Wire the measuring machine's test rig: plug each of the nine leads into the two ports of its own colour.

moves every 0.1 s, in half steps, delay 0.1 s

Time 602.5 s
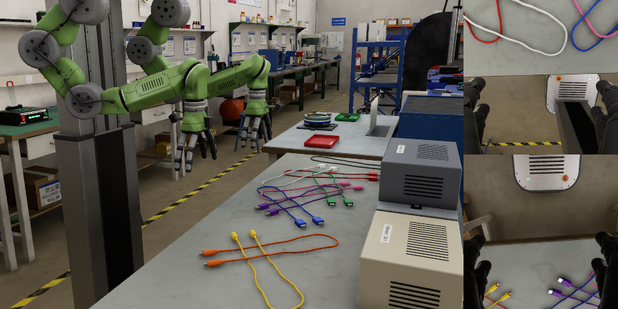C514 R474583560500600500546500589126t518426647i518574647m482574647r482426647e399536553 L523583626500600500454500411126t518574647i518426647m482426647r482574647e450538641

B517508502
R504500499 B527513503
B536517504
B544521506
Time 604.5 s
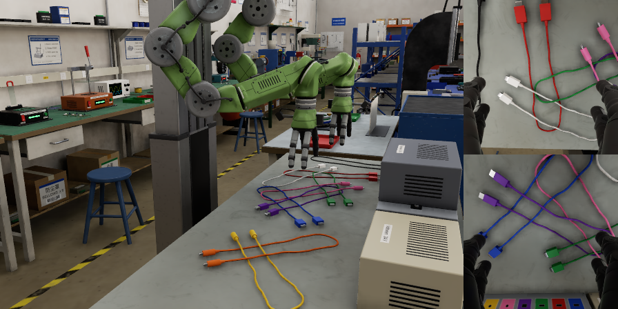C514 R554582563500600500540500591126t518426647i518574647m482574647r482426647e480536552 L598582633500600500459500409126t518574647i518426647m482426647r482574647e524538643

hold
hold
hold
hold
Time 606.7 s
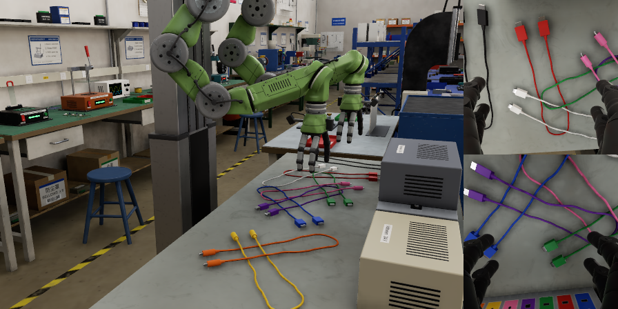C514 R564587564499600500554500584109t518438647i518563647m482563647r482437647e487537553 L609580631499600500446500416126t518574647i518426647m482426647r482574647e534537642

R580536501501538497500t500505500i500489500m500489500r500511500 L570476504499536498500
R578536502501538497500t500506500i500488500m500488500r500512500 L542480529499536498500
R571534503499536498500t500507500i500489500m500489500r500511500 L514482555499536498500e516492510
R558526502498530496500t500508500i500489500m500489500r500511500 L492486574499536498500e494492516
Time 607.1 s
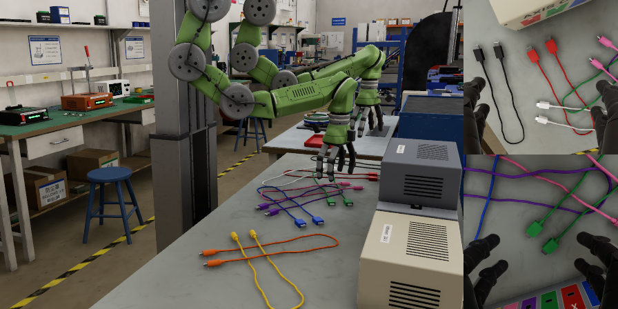C514 R579594564499600500572501569092t518444647i518551647m482551647r482449647e503537555 L621576633499600500428500430126t518574647i518426647m482426647r482574647e547535641

R542518501500528496500t500508500i500488500m500488500r500512500e525502502 L480486583501536497500e484486518
R521510502500546496500t500508500i500488500m500488500r500512500e520504500 L476488588502536499500e481488517
R506504499499568498500t500509500i500488500m500488500r500512500e505504502 L476490588502536499500e488488517
R499500498499582498500t500509500i500488500m500488500r500512500 L478490589502538499500
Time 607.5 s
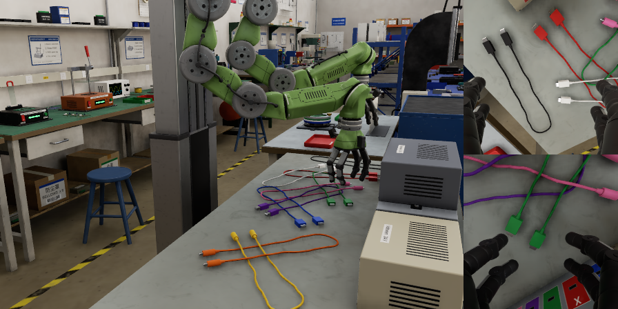C514 R588599565500600500590500543065t518455647i518536647m482536647r482464647e512537556 L618574652500600499411500454126t518574647i518426647m482426647r482574647e544533644

R497500499502580499500t500510500i500495500m500495500r500505500 L480490583502536499500
R497500499502552499500t500512500i500494500m500494500r500506500 L483492569501528502500
Rt500512500 L487492550501526502500
R497498499t500503500i500494499m500494499r500506499 L492494526502552499500
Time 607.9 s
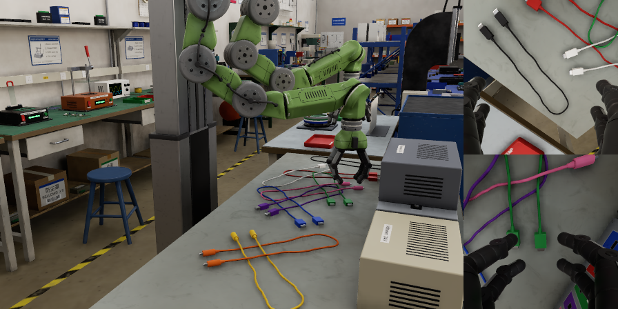C514 R589599564500600500600500499044t518468647i518527647m482527647r482473647e512537555 L615572668500600499403500475126t518574647i518426647m482426647r482574647e543532648

Rt500512496i500479493m500479493r500521493 L495496509502582499500
Rt500504500i500499500m500499500r500501500 L496500500502600499500
Rt500510498i500491497m500491497r500509497 L497498499502602499500
Rt500498502i500510503m500510503r500490503 L499498498502602499500
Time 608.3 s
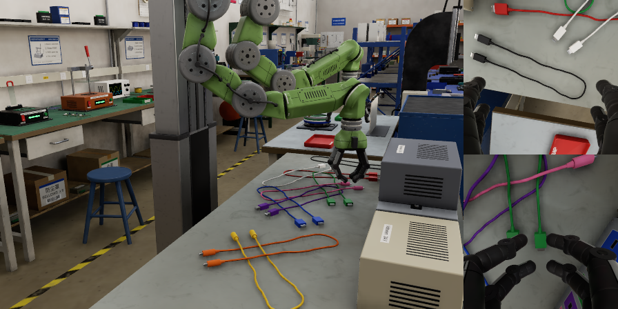C514 R588599564500600500600500499023t518477645i518516644m482516644r482484644e512537555 L614572670500600500406501533126t518574647i518426647m482426647r482574647e544534649

L497498499500602500500
L497498499500602500500
L497498499500602500500
L497498499502602499500
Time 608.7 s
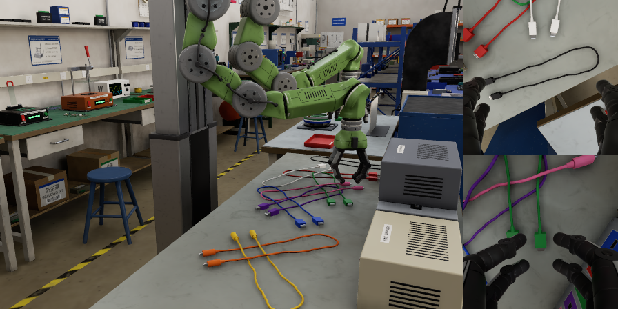C514 R589599564500600500600500499032t518476647i518523646m482523646r482477646e512537555 L614572670500600500452501588126t518574647i518426647m482426647r482574647e545537649

L497498499502602499500
L497498497500602500500
L497498499500596500500
L497500499500562500500
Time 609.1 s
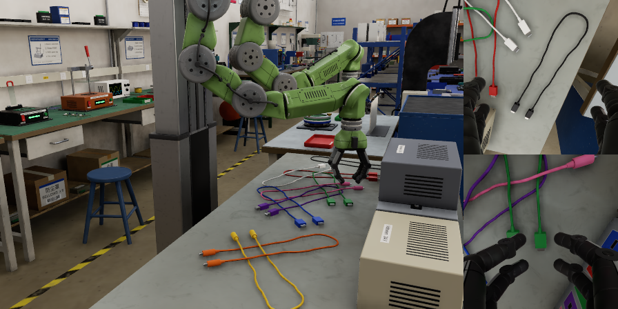C514 R588599564500600500600500500033t518476647i518524646m482524646r482476646e512537555 L614572670500600500523500597126t518574647i518426647m482426647r482574647e545537649

hold
L497498499500504500500
hold
hold
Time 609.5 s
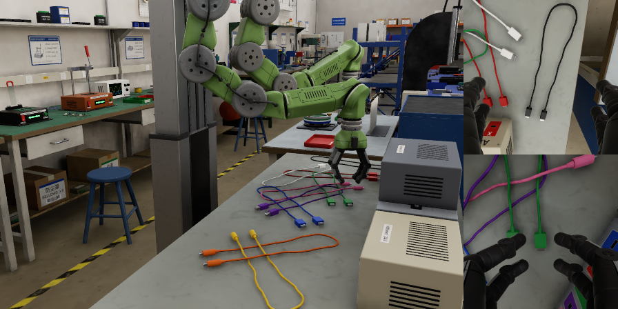C514 R589599564500600500600500500033t518476647i518524646m482524646r482476646e512537555 L614572670500600499541500591126t518574647i518426647m482426647r482574647e545537649

hold
hold
L495498498
R496498500 L495496498
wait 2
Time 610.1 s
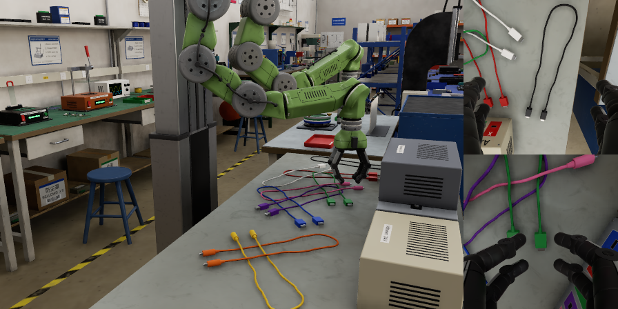C514 R588598564500600500600500500033t518476647i518524646m482524646r482476646e511537555 L614572670500600499541500591126t518574647i518426647m482426647r482574647e545537649

hold
R497518503 L497498499
R497538508500498500500
R497554512500496500500
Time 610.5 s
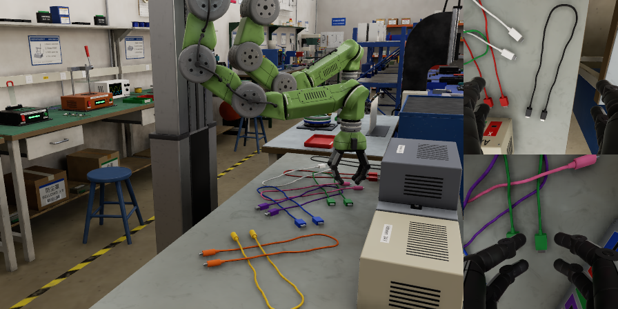C514 R588601565500600500600500500033t518476647i518524646m482524646r482476646e511537556 L614572670500600499541500591126t518574647i518426647m482426647r482574647e545537649

R499556513
R499552507499498498500
R497544503499498498500
R496534502
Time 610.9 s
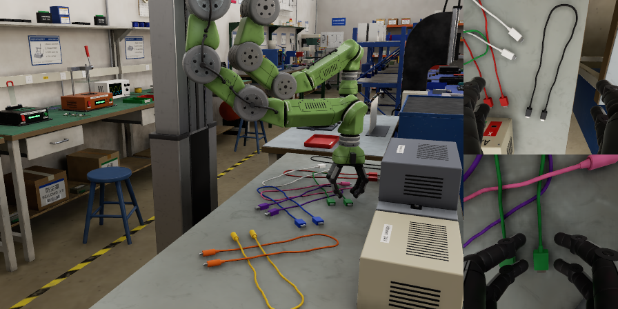C514 R588612567500600500600500502033t518476647i518524646m482524646r482476646e513539556 L614572670500600500541500591126t518574647i518426647m482426647r482574647e545537649

R497528499
R497514499
hold
hold
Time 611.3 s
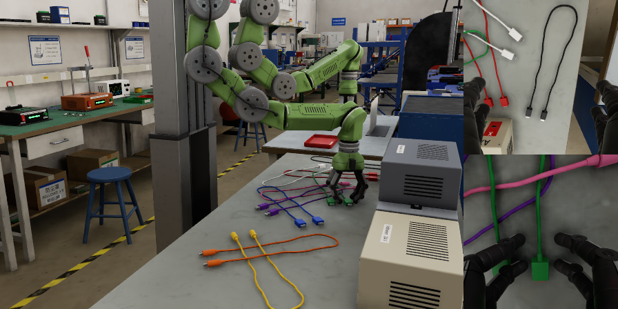C514 R588616567500600500600500502033t518475647i518524646m482524646r482476646e513540556 L614572670500600499541500591126t518574647i518426647m482426647r482574647e545537649

hold
Rt500503500i500498500m500498500r500502500
Rt500505500i500496500m500496500r500504500
hold
Rt500505500i500496500m500496500r500504500
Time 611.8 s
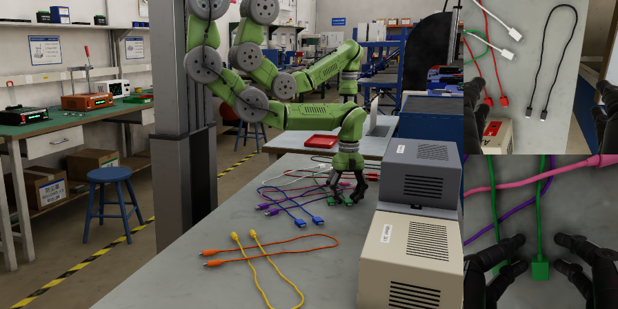C514 R588616567500600500600500502031t518476647i518523646m482523646r482477646e513540556 L614572670500600499541500591126t518574647i518426647m482426647r482574647e545537649

R497508499t500505500i500496500m500496500r500504500
Rt500505500i500496500m500496500r500504500
Rt500505500i500496501m500496501r500504501
Rt500505499i500496500m500496500r500504500
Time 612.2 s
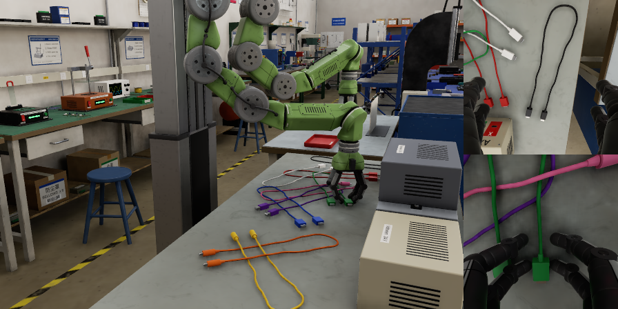C514 R588616567500600500600500502025t518478647i518519646m482519646r482481646e513540556 L614572670500600499541500591126t518574647i518426647m482426647r482574647e545537649

Rt500505500i500495500m500501500r500499500
Rt500505500i500495500
Ri500495500
Rt500505500i500495500
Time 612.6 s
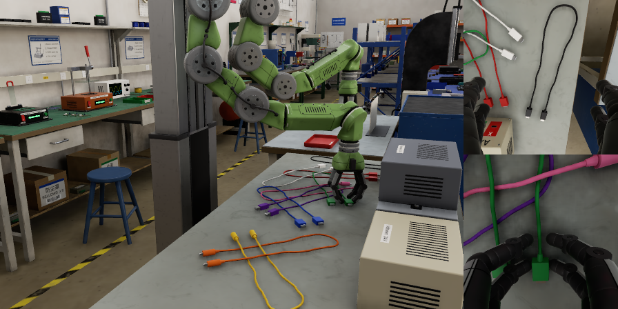C514 R589616568500600500600500502013t518485646i518514646m482518646r482481646e513540557 L614572670500600499541500591126t518574647i518426647m482426647r482574647e545537649

Rt500505500i500495500
Rt500505500i500495500
Rt500505500i500495500
Rt500505500i500495500
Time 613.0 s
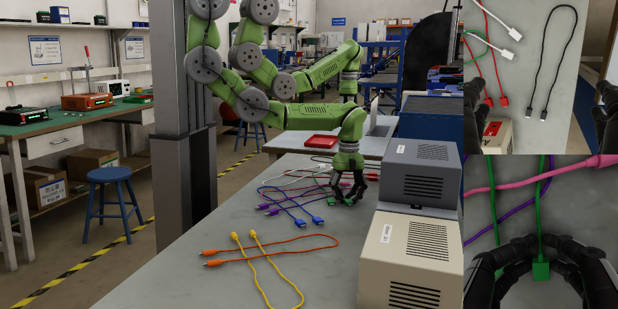C514 R589616568500600500600500502003t518489646i518509646m482519646r482481646e513540556 L614572670500600499541500591126t518574647i518426647m482426647r482574647e545537649

Rt500505500i500495500
Rt500506499i500494499
Rt500507497i500490496m500492498r500508498
Rt500520489i500473484m500475489r500525489
Rt500530481i500460470m500461477r500539477
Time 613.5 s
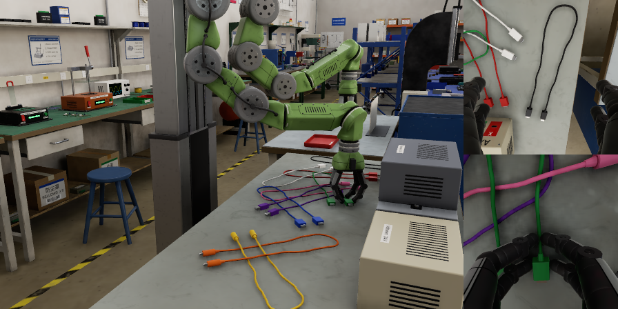C514 R589616568500600500600499502001t518490648i518508648m482518646r482481646e513540556 L614572670500600499541500591126t518574647i518426647m482426647r482574647e545537649

R495510498t500533478i500457466m500458473r500542473
Rm500459474r500541474
Rt500530480i500460468
R495504498t500528481i500461469
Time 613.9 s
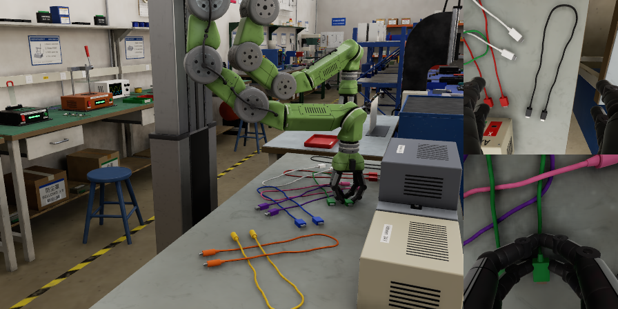C514 R589616567500600500600500502000t519495645i518503645m482515645r482484645e513540556 L614572670500600499541500591126t518574647i518426647m482426647r482574647e545537649

R495488498
R495468498
R499446498
R497440499
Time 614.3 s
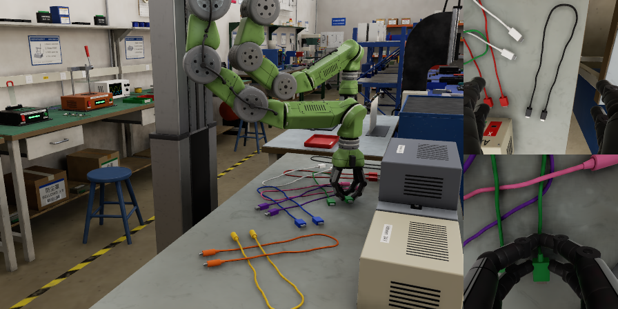C514 R588613567500600500600500502000t519494645i518504645m482515645r482484645e512540556 L614572670500600499541501591126t518574647i518426647m482426647r482574647e545537649

R497444499
R497458499
R497478499
hold
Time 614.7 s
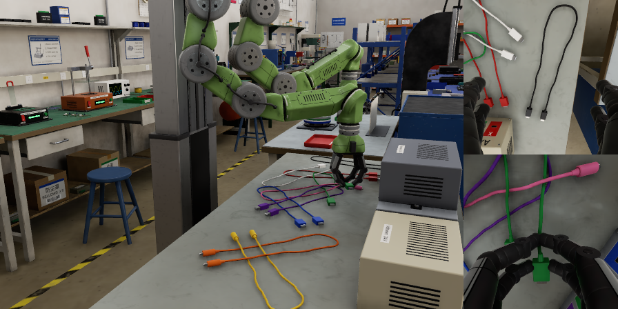C514 R588602567501600500600499502000t519494645i518504645m482515645r482484645e511537556 L614572670500600499541501591126t518574647i518426647m482426647r482574647e545537649

hold
hold
hold
hold
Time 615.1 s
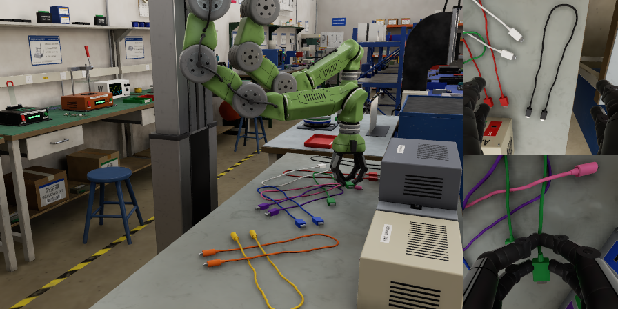C514 R588602567500600500600500502000t519494645i518504645m482515645r482484645e512537556 L614572670500600499541501591126t518574647i518426647m482426647r482574647e545537649

hold
R497498499500470500500
R497500499500440500500
R498500501500426500500
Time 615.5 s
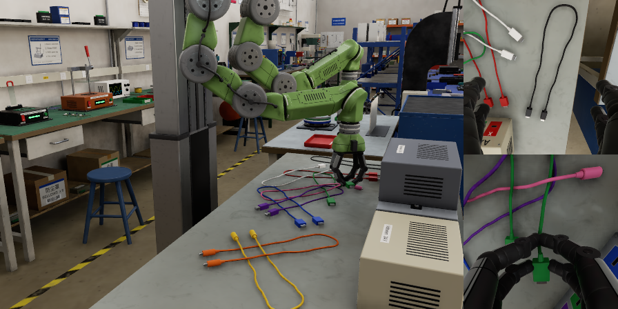C514 R588602567500600500599500515000t519494645i518504645m482515645r482484645e512537556 L614572670500600499541500591126t518574647i518426647m482426647r482574647e545537649

R497500499500424500500
R497498499500424500500
R498498496500428500500
R493496484500448500500
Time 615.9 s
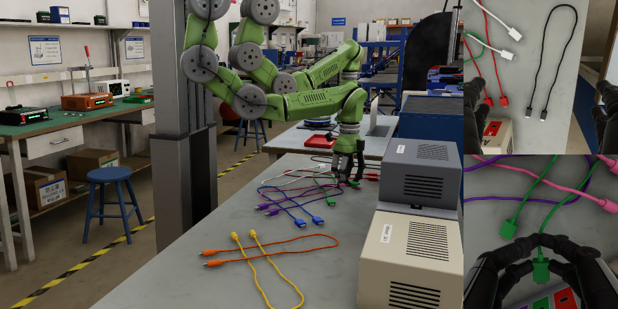C514 R588602567500600500577500564000t519494645i518504645m482515645r482484645e512538556 L614572670500600499541500591126t518574647i518426647m482426647r482574647e545537649

R488494468500468500500
R482492451502474499500
R479492439503470501500
R484496435500468500500
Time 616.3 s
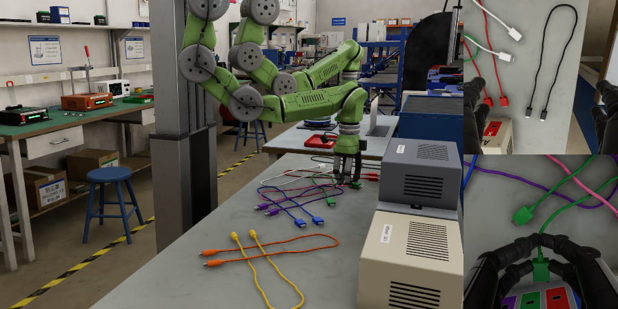C514 R586601560500600501558499582000t519494645i518504645m482515645r482484645e509539555 L614572670500600499541501591126t518574647i518426647m482426647r482574647e545537649

R495506436500472500500
R515522450498482501500
R531532466498492501500
R534530478
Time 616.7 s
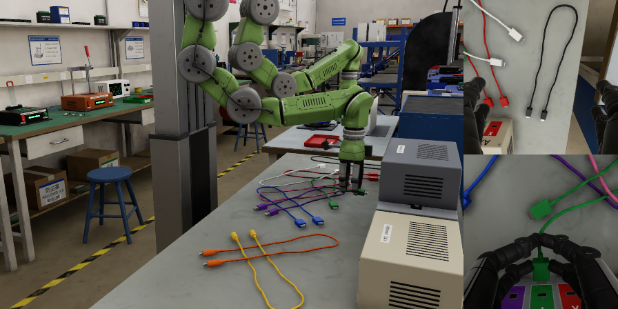C514 R586602549500600501543499590000t519494645i518504646m482515645r482484645e509540552 L614572670500600499541500591126t518574647i518426647m482426647r482574647e545537649

R530516484
R518506492
hold
hold
